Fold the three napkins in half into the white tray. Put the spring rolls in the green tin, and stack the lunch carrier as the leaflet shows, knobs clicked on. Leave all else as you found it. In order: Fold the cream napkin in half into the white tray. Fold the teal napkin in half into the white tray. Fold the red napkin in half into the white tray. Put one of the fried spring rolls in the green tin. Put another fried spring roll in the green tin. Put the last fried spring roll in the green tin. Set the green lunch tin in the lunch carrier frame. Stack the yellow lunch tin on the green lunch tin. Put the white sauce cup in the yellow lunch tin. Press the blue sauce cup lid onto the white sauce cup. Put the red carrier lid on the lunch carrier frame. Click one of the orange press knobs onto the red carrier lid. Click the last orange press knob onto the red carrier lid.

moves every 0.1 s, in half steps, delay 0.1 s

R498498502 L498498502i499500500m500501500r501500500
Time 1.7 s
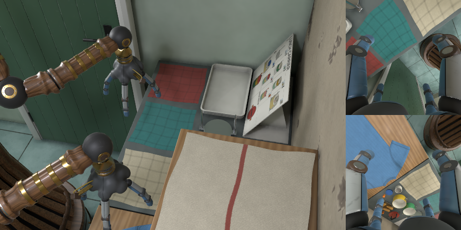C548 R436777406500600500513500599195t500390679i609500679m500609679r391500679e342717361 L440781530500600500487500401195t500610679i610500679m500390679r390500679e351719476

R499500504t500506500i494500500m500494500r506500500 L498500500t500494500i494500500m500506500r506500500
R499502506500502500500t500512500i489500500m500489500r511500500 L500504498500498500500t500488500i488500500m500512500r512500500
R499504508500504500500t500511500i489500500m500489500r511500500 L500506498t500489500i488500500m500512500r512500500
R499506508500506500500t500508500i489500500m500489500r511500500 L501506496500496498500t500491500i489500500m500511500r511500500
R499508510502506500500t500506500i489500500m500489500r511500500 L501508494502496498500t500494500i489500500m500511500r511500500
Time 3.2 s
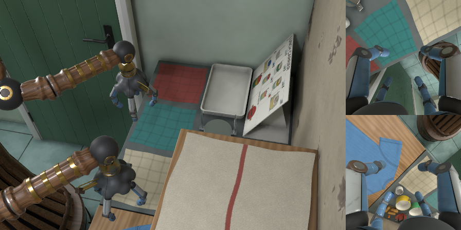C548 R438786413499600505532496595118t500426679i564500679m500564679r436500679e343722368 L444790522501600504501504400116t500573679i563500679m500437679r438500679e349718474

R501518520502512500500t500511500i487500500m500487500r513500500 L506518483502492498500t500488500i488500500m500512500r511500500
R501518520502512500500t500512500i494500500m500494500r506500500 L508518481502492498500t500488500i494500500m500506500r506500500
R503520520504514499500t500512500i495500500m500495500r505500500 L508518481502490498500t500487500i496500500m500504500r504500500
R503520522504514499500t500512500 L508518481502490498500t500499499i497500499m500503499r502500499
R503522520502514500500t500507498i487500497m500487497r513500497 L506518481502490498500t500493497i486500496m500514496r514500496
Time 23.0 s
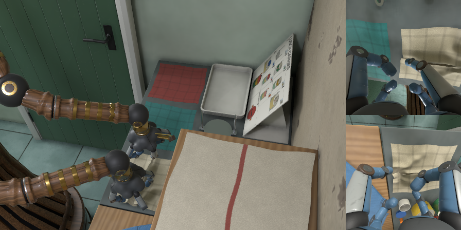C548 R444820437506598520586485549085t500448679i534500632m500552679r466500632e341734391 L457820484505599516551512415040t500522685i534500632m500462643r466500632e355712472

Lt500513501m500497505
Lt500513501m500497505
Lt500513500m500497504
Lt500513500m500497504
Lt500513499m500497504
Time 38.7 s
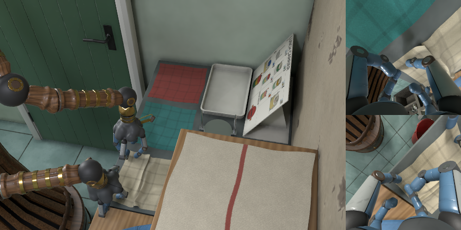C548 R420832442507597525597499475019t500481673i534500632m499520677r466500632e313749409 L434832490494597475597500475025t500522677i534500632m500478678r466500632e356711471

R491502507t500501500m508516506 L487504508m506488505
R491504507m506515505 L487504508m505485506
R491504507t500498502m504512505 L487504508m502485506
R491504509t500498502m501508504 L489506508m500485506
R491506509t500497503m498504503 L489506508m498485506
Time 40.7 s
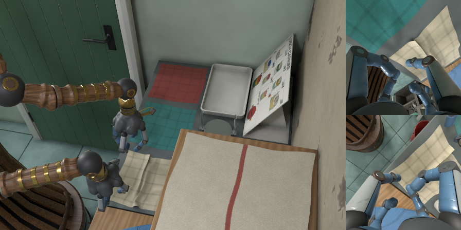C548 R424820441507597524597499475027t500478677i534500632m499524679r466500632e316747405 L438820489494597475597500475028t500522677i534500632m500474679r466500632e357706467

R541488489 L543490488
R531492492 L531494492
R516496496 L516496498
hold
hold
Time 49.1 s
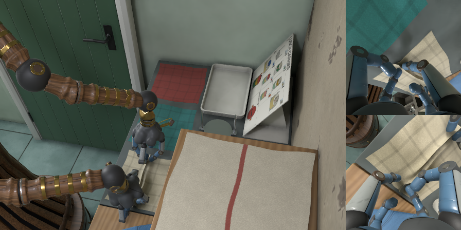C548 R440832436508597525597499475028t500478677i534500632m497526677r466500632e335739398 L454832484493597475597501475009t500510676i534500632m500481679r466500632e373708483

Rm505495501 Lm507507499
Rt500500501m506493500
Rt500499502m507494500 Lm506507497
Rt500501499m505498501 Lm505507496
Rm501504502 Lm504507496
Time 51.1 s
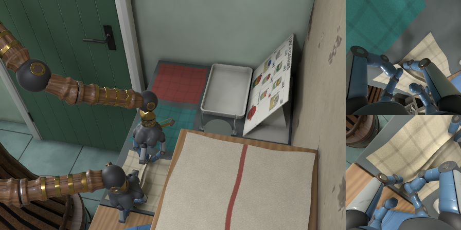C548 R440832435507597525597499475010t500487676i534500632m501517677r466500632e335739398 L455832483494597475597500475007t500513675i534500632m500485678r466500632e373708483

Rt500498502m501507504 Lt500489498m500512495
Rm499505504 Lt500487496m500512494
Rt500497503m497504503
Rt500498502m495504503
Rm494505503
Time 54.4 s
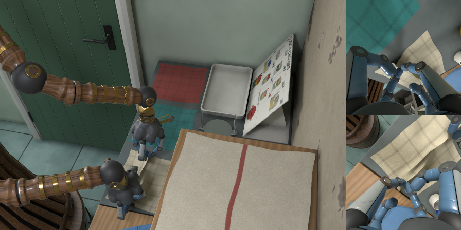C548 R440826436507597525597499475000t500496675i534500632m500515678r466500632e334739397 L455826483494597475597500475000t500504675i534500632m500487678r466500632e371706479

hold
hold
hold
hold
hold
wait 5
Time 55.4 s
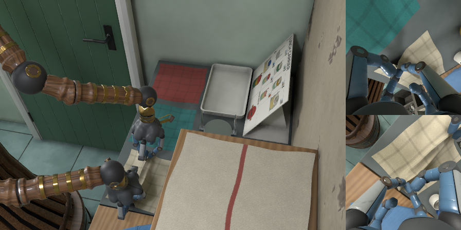C548 R440826436507597525597499475000t500496675i534500632m500515678r466500632e334739397 L455826483494597475597500475000t500504675i534500632m500486678r466500632e371706479

hold
hold
hold
hold
hold
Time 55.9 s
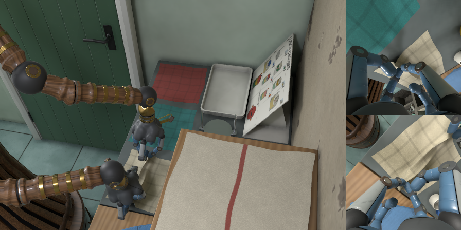C548 R440826436507597525597499475000t500496675i534500632m500515678r466500632e334739397 L455826483494597475597500475000t500503674i534500632m500486679r466500632e371706479

hold
hold
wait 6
R498492502 L498492502
R498486502 L498486502
R498480502 L496480503
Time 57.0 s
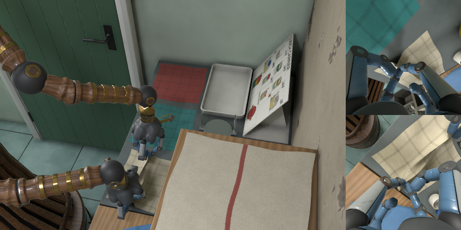C548 R440825436507597525597499475000t500496675i534500632m500515678r466500632e334739397 L455825484494597475597500475000t500502674i534500632m500486679r466500632e371705478

R498476502 L496476501
R498472500 L496472503
R498468502 L496468503
R498464502 L498466502
R500462502 L498462502e507480489
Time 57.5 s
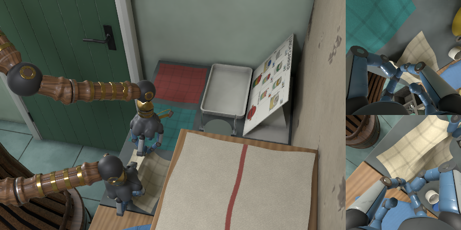C548 R440818436507597525597499475000t500496675i534500632m500515678r466500632e333740396 L454818484494597475597499475000t500502674i534500632m500486679r466500632e369703474

R500462502 L496460503
R500460502 L496460503
R500458502 L496460503
R498458502 L497460504
R498460502e514492486 L497462504
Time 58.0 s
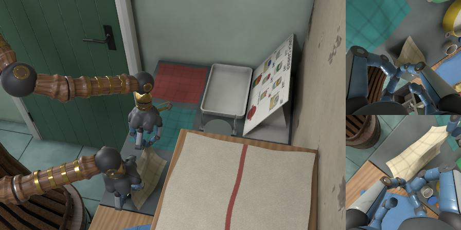C548 R440807436507597525597499475000t500496675i534500632m500515678r466500632e333739395 L454807484494597475597499475000t500502674i534500632m500486679r466500632e368698469

R500462502 L496462503
R500464500 L496464501
R498468502 L498466502
R498472502 L497470504
R500474502 L496474503
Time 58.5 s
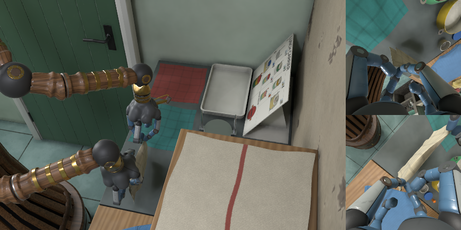C548 R441798435507597525597499475000t500496675i534500632m500515678r466500632e334738393 L454798484494597475597499475000t500502673i534500632m500486679r466500632e366694465

R498478502 L498480502
R498484502 L498486502
L496492503
hold
L498498502
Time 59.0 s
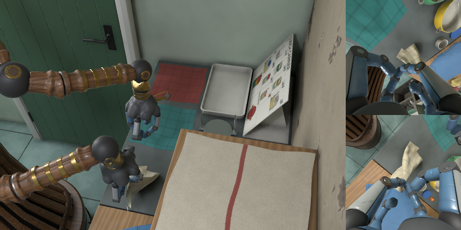C548 R441794435507597525597499475000t500496674i534500632m500514678r466500632e335738393 L453794484494597475597500475000t500501673i534500632m500487678r466500632e366693463

hold
hold
hold
hold
hold
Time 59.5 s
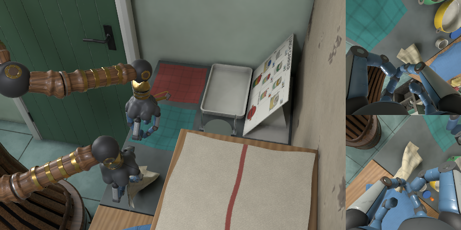C548 R441794435507597525597499475000t500497674i534500632m500514678r466500632e335738393 L454794484494597475597500475000t500501673i534500632m500487678r466500632e366693463

hold
hold
hold
hold
hold
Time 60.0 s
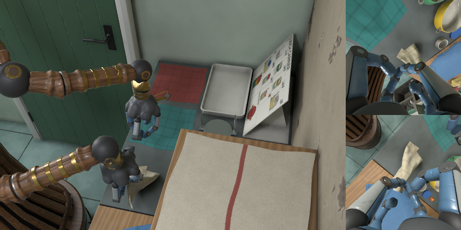C548 R441794435507597525597499475000t500497674i534500632m500514678r466500632e335738393 L454794484494597475597500475000t500501673i534500632m500487678r466500632e366693463

hold
hold
hold
hold
hold
hold
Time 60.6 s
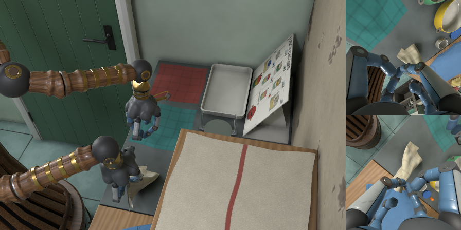C548 R441794435507597525597499475000t500497674i534500632m500514678r466500632e335738393 L454794484494597475597500475000t500501673i534500632m500487678r466500632e366693463

hold
hold
hold
hold
hold
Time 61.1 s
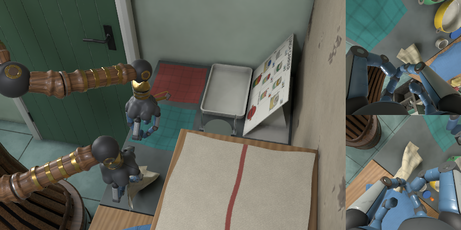C548 R441794435507597525597499475000t500497674i534500632m500514678r466500632e335738393 L454794484494597475597500475000t500501673i534500632m500487678r466500632e366693463

hold
hold
hold
hold
hold
hold
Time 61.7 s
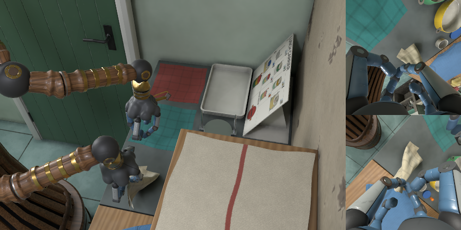C548 R441794435507597525597499475000t500497674i534500632m501514678r466500632e335738393 L454794484494597475597500475000t500501673i534500632m500487678r466500632e366693463

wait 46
Lt500501501m501503499
Lt500512503m500493501
Lt500512503
Lt500512503m500493501
Lt500512502m500493500
Lt500513502m500493500
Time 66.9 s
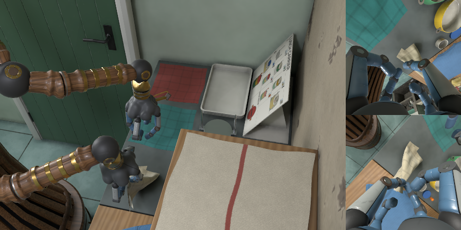C548 R441794435507597525597499475000t500497674i534500632m501514678r466500632e335738393 L454794484494597475597500475012t500513676i534500632m500481679r466500632e366693463

Lt500513501m500493500
Lt500512501m500493500
Lt500512500m500493500
Lt500511499m500493499
Lt500506499m500493499
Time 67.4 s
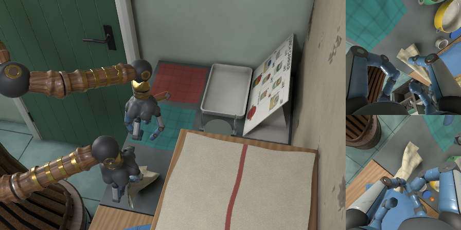C548 R441794435507597525597499475000t500497674i534500632m501514678r466500632e335738393 L454794484494597475597500475042t500533678i534500632m500471679r466500632e366693463

Lm500492500
Lm500490501
hold
hold
R499492504 L499500506496500501500
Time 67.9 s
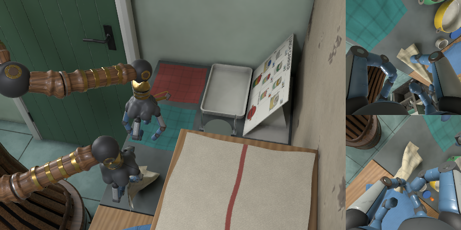C548 R441794435507597525597499475000t500497674i534500632m501514678r466500632e335738393 L454794484494597475597500475060t500539677i534500632m500459679r466500632e366693463

R499488508 L500502512494500501500
R499486510 L502504516494500501500
R500484512 L503504520492500501500
R500480514 L503504522490500503500
R500478514 L503506524488500504500
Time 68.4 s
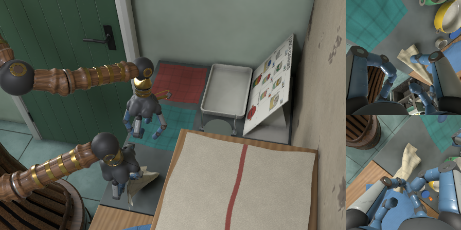C548 R441791437507597525597499475000t500497674i534500632m501514678r466500632e336737393 L454795487493595471597499475062t500539677i534500632m500458679r466500632e369693466

R502476516 L504508528488500502500
R502474518 L504508530486498502500e539498537
R503472520 L506508529486500504500
R502470518 L506508531486500504500
R503470520 L504510534484500504500
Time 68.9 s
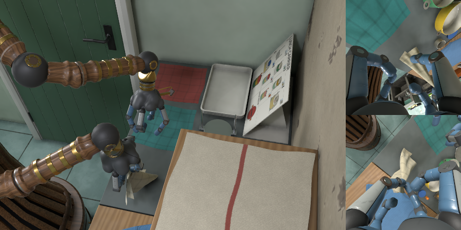C548 R442785441507597525597499475000t500497674i534500632m501514678r466500632e339736393 L456797493490591460597500475062t500539677i534500632m500458679r466500632e378693475

R503468520 L504510532484500504500
R503468520e526482495 L504510532484500504500
R501470520e526482495 L506510533484500502500
R503470520 L506508533484500502500
R503470520 L504508532486498504500
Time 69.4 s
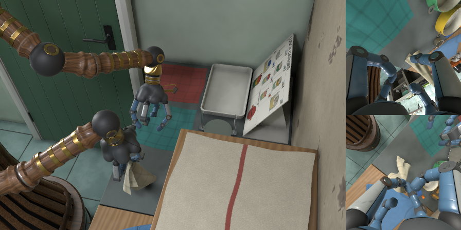C548 R444777446507597524597499475000t500497674i534500632m501514678r466500632e343733393 L458800501486584447597500475062t500539677i534500632m500458679r466500632e387695489

R502472518 L504510530486498504500
R500474516 L504510528486500502500
R500474516 L503508526488500502500
R502476514 L503506524490500501500
R502480512 L503504520490500501500
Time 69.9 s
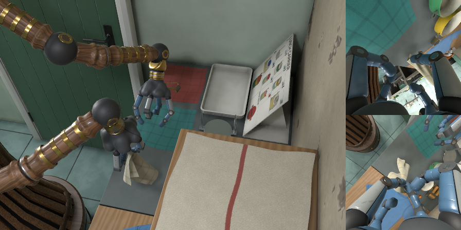C548 R445769451507597524597499475000t500497674i534500632m501514678r466500632e348731393 L460803508484576437597500475062t500539677i534500632m500458679r466500632e394698504

R499482510 L502502518490498501500
R499486506 L500502514494498501500
R499488504 L499502510496500501500
L499500504
hold
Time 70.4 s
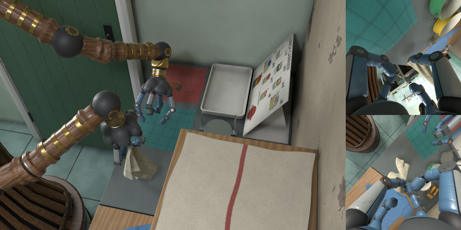C548 R445765453507597524597499475000t500497674i534500632m501514678r466500632e350729394 L461804513483571432597500475062t500539677i534500632m500458679r466500632e396699514

hold
R498498500
hold
L498498498
hold
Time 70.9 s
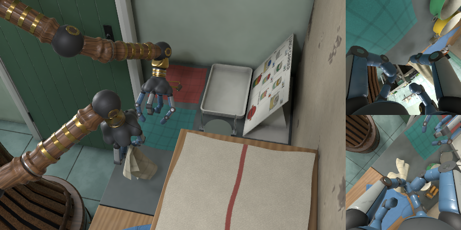C548 R445765454507597525597499475000t500497674i534500632m501514678r466500632e350729394 L461804513483571432597500475062t500539677i534500632m500458679r466500632e397699515

hold
hold
hold
hold
hold
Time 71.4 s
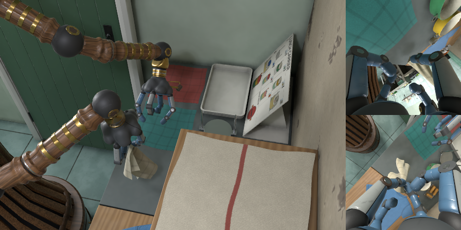C548 R446765454507597525597499475000t500497674i534500632m501514678r466500632e350729394 L461804513483571432597500475062t500539677i534500632m500458679r466500632e396699515

hold
hold
hold
hold
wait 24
R498496500500502500500 L494496501500500498500
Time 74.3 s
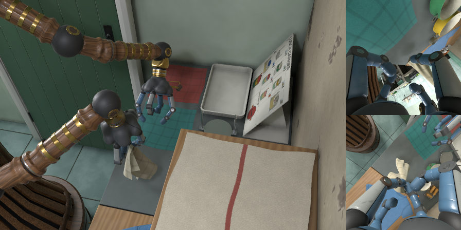C548 R446765454507597525597499475000t500497674i534500632m501514678r466500632e350729394 L461804513483571432597500475062t500539677i534500632m500458679r466500632e396699515

R498494500500504500500 L492496501499502494500
R498492500500504500500 L492496501499504492500
R498492502500504498500 L490496501499504492500
R500492502500506498500 L490494501499504492500
R500492502500506500500 L490494503499506490500
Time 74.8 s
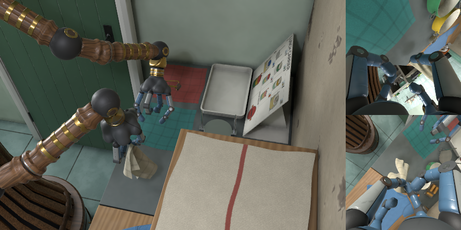C548 R446764454508597524596499471000t500497674i534500632m501514678r466500632e350729394 L460804513485571431596494473062t500539677i534500632m500458679r466500632e395699512

R500490502500506498500 L488494504498506488500
R500488502500508498500 L488496504498506488500
R500488502500508498500 L488494504498506488500
R501488504500508498500 L486494504498506486500
R501488504500510498500 L486494504500506484500
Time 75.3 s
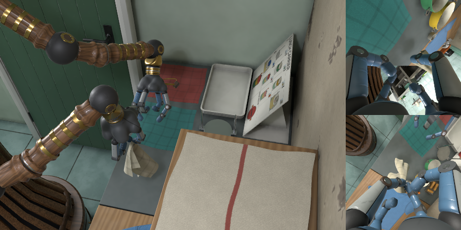C548 R447761454511597523594498465000t500497674i534500632m501514678r466500632e351729395 L457803514490572431593482468062t500539677i534500632m500458679r466500632e393700507

R502486502500510498500 L487494506500508484500
R502486502500510498500 L486494504498508484500e497500490
R503486504500510498500 L486494504498508484500
R503486506502512498500 L486494504500508482500
R503484506502512498500 L485494506500508482500
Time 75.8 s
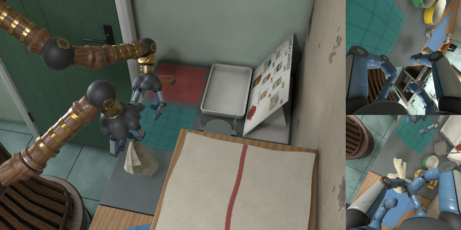C548 R448758455515596522589496456000t500497674i534500632m501514678r466500632e351730396 L455802515496572431586467461062t500539677i534500632m500458679r466500632e390701501

R503484506500512498500 L484494504500508482500
R503484504500512498500e512490498 L486494504501508480500
R503484504500514498500 L486494504501510480500
R504484503500514498500 L484494504499510480500
R505484507502514498500 L484494504499508478500
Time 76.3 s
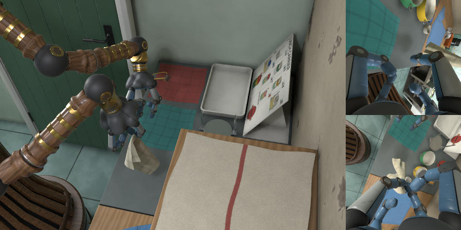C548 R450754456519596520583495444000t500497674i534500632m501514678r466500632e352729397 L451800517505573432575452454062t500539677i534500632m500458679r466500632e385703495

R505484507502514498500 L486492504501508478500
R503484508500514498500 L486492504501510478500
R505484505499514496500 L486494504501510478500
R505484505501516496500 L488496504501508478500
R505484507502516498500 L488494504501508476500
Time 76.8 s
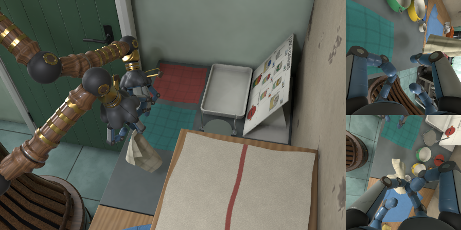C548 R452750458524595518574494433000t500497674i534500632m501515678r466500632e354728399 L449799518514572432559438447062t500539677i534500632m500458679r466500632e380706490

R505484507500516498500 L488494504501508476500
R507484507500516498500 L488494502501508476500
R507484507502516498500 L488496502503508475500
R507484507502516498500 L490496503503508475500
R507484507501516496500 L492494503501508476500
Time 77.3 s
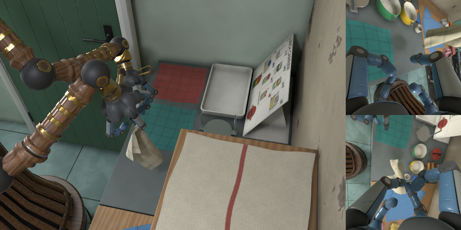C548 R455746460528595515563494423000t500497674i534500632m501515678r466500632e356728401 L447798518526569432538428442062t500539677i534500632m500458679r466500632e374710487

R507484509501518496500 L492494501501508476500
R507486509500518498500 L492496501503508475500
R507486509500516498500 L492496501503508473500
R507486507502516498500 L494496501501508474500
R507486507502518498500e513490504 L494496501501506476500
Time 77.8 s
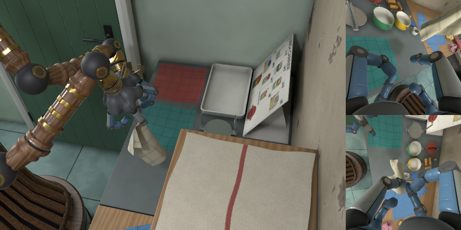C548 R458742462532594511549493413000t500497674i534500632m501515678r466500632e358726404 L445796519536563431515423438062t500539677i534500632m500458679r466500632e369713485

R507488509502518498500 L494498501503506475500
R507488509502518498500 L496498501503506473500
R507488509502518498500 L496496499503506473500
R507486509504516497500 L497496496503506475500
R509488507503516496500 L497498496503506475500
